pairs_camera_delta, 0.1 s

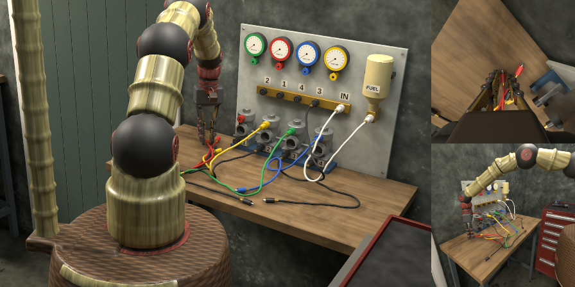R -28 -22 1871, -3 92 38, 97 -7 24, 20. Base. Camera 746, 3 -92 -39

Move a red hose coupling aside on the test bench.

position x=+0 y=+6 z=+3 rotation rx=+0.2 ry=+0.0 rz=+0.0 | base forward=+0 left=+0 turn_left=+0.0
